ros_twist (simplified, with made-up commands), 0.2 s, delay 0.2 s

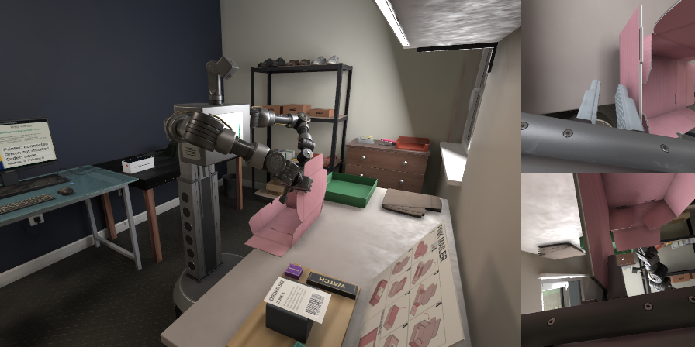R 572 -59 978, -1 81 -59, -100 -4 -5, 3. L 469 273 848, 45 -50 -74, -19 -86 47, 22. Base. Camera 978 -995 1374, -53 79 -31, 83 55 0

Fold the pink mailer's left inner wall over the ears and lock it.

right_twist: {linear: {x: -0.015, y: -0.002, z: 0.000}, angular: {x: 0.01, y: -0.03, z: 0.00}}
right_gripper: {position: 0.000}
left_twist: {linear: {x: 0.006, y: -0.161, z: 0.052}, angular: {x: 0.28, y: 0.19, z: 0.34}}
left_gripper: {position: 0.040}
cmd_vel: {linear: {x: 0.000, y: 0.000}, angular: {z: 0.00}}
